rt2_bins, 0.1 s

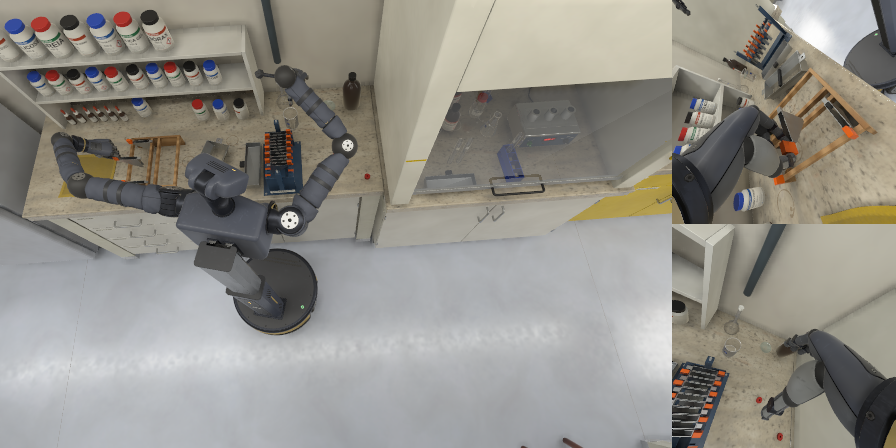R 599 -118 478, 0 0 -100, 100 0 0, 96, tips 15 -12 123, 21 106 124, 4 106 125, -13 107 122, -28 104 102. L 320 689 197, 24 6 -97, -25 97 0, 8, tips 15 -30 124, 15 -61 126, 7 -44 64, -10 -42 58, -22 -42 52. Base. Camera -382 -475 1690, 35 7 -93, 18 -98 -1

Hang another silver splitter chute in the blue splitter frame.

0 128 128 128 128 128 128 0 128 128 128 128 128 128 128 128 128 128 128 128 128 128 128 135 114 133 128 128 128 255 128 128 128 128 128 128 128 128 128 128 128 128 128 128 128 128 128 128
